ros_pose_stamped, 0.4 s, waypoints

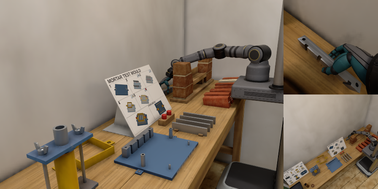R 644 95 24, -27 30 -92, 96 8 -25, 40, tips 13 13 105, 18 65 105, 3 66 105. Base. Camera -66 1610 508, 49 -82 -29, -86 -50 -4
pose: {position: {x: 0.6441, y: 0.0953, z: 0.0239}, orientation: {x: -0.678, y: -0.707, z: -0.016, w: 0.204}}
gripper: {position: 0.0398}
thumb: {thumb_x: 0.0125, thumb_y: 0.0133, thumb_z: 0.1048}
index: {index_x: 0.0175, index_y: 0.0655, index_z: 0.1051}
middle: {middle_x: 0.0033, middle_y: 0.0660, middle_z: 0.1052}
base: {forward: 0.0000, left: 0.0000, turn_left: 0.000}

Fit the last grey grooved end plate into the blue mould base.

pose: {position: {x: 0.6439, y: 0.0957, z: 0.0236}, orientation: {x: -0.676, y: -0.708, z: -0.014, w: 0.205}}
gripper: {position: 0.0259}
thumb: {thumb_x: 0.0145, thumb_y: 0.0270, thumb_z: 0.1048}
index: {index_x: 0.0175, index_y: 0.0555, index_z: 0.1061}
middle: {middle_x: 0.0033, middle_y: 0.0550, middle_z: 0.1052}
base: {forward: 0.0000, left: -0.0002, turn_left: 0.000}
